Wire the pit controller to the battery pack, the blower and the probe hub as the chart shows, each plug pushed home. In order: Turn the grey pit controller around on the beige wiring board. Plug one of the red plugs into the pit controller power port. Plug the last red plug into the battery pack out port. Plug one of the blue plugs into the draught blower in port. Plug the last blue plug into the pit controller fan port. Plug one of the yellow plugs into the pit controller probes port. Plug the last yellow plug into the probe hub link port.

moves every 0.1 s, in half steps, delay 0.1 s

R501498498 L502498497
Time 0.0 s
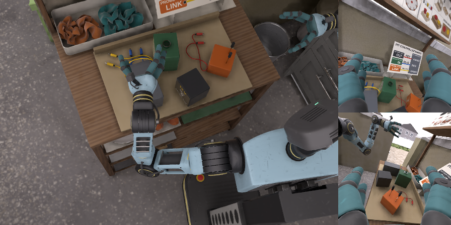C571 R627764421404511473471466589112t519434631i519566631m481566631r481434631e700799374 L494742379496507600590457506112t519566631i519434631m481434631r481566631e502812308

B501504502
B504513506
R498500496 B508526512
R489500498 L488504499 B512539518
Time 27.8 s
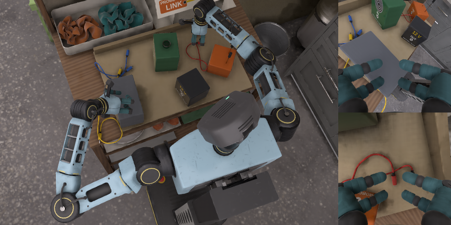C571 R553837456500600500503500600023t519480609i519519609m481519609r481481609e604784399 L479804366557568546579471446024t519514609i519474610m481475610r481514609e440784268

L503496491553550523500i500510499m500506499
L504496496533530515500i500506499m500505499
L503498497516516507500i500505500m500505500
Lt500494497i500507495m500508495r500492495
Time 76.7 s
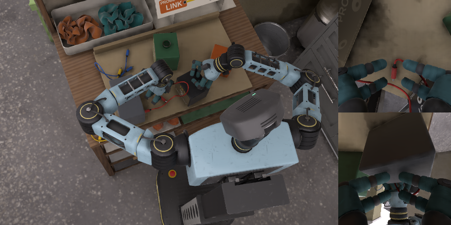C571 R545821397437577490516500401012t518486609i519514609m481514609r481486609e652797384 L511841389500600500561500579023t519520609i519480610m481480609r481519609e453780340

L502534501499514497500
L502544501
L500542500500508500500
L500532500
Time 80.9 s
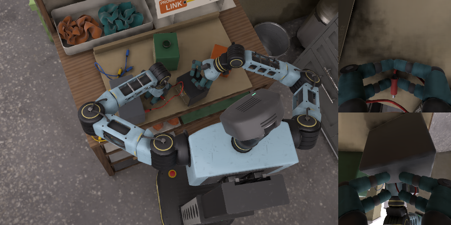C571 R545821397437577490516500401012t518486609i519514609m481514609r481486609e652797384 L509850390500600500567500575000t519504609i519493609m481488608r481512608e453783340

L485468514
Ri500500502 L492456509
L498454503
L500466500
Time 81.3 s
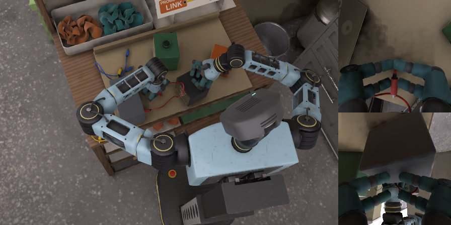C571 R545821397437577490516500401012t518486609i519514609m481514609r481486609e652797384 L507844393500600500566500575000t519504609i519493609m481488608r481512608e453781339

Rt501500500 L501482498
hold
hold
hold
Rt500500501 L507498490501484503500
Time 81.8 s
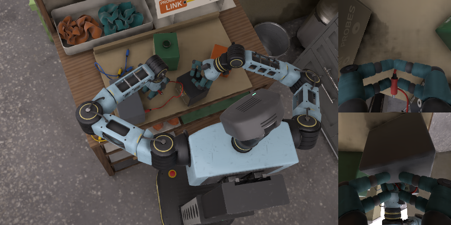C571 R545821397437577490516500401012t519486609i519514609m481514609r481486609e652797384 L507841393500600500566500575000t519504609i519493609m481488608r481512608e452780339

L514494480501464506500
L523490467502442508500
L527488460501430513500
L531488455501422513500
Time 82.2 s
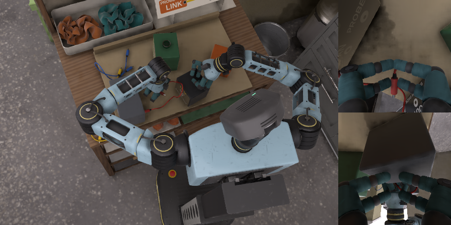C571 R545821397437577490516500401011t519486609i519514609m481514609r481486609e652797384 L509840390498600500553501585000t519504609i519493609m481488608r481512608e452780339

L531488455500420514500e515504525
L531488455500418514500e516506526
L531488458500418514500e520506531
Rt500499500 L533494467500418514500
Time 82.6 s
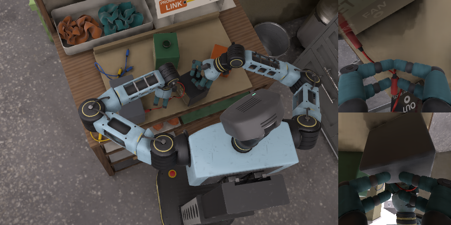C571 R545821397437577490516500401011t519486609i519514609m481514609r481486609e652797384 L513838382490599498508503600000t519504609i519493609m481488608r481512608e454781343

L533500477501420513500
L532510493501426513500
Rt500499501 L528518505500436510500
L525528510500458507500
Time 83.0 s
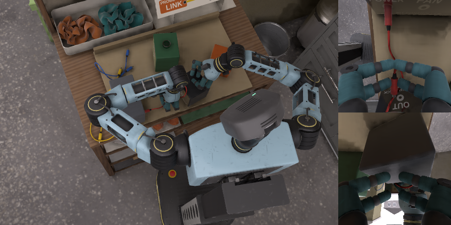C571 R545821397437577490516500401011t519486609i519514609m481514609r481486609e652797384 L519838378484598493461501592000t519504609i519493609m481488608r481512608e459784348

L517530507501478503500
L509524504
L503512502500498500500
hold
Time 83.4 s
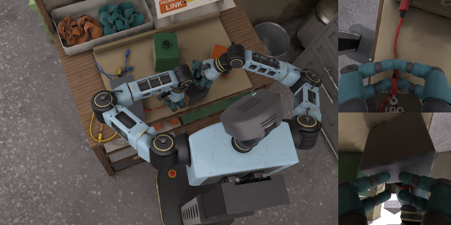C571 R545821397437577490516500401011t519486609i519514609m481514609r481486609e652797384 L522842379483598489445499583000t519504609i519493609m481488608r481512608e463787352

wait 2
Ri500501501
L501500498t500495497i500508495m500505497r500495497
R500508500t499499501 L506500502500502500500t500494496i500509494m500506496
R500512500 L509500504500504500500r500494496
R500516500 L513500506
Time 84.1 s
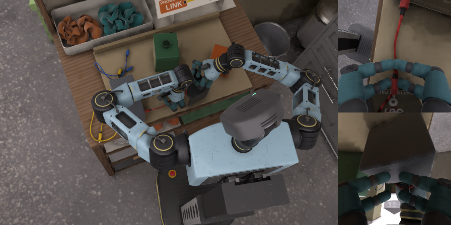C571 R545821397437577490516500401012t519486609i519514609m481514609r481486609e652797384 L522843380483598489445500583000t519504609i519493610m481488608r481512608e463787352

R501520498 L511500505
R501522498 L510500507
R503526499 L510500507
Rt501499502i500501503 L508498506502500497500
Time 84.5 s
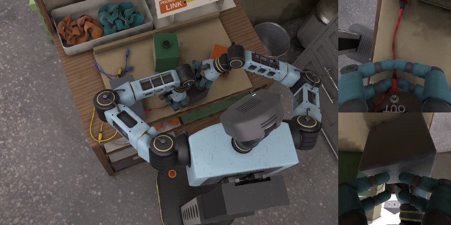C571 R545822397437577491516501401012t518486608i519514607m481514609r481486609e652797384 L524843380483598489446500584000t519504609i519493610m481488608r481511608e465787354

Rt501499502 L507496505506500492500
Rt501501500i500498500m500497498r500503498 L505496503507500490500
Rt500503499i500495498m500494496r500506496 L505498503507500490500
Rt500504499i500494498m500493496r500507496 L505500503505500493500
